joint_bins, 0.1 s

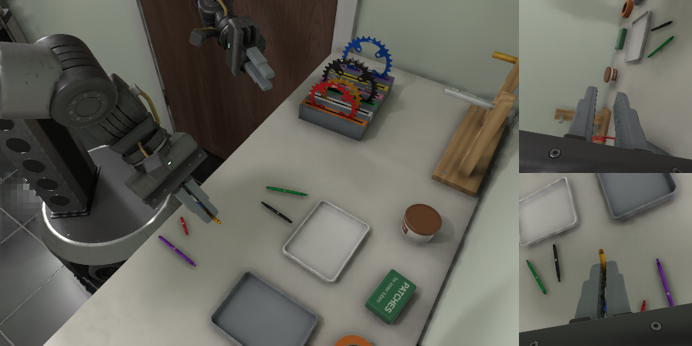R joints 87 82 -115 117 -43 -44 -20, 455 -564 85, 51 -31 -80, -71 -68 -19, 5. L joints 76 -17 -133 59 28 -17 -166, 573 -303 135, 42 -89 -17, -13 12 -98, 20. Torso joints 758. Camera 527 -906 594, 3 63 -78, 100 -8 -3

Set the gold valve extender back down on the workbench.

122 137 125 123 145 131 99 0 128 128 128 128 128 128 128 46 128
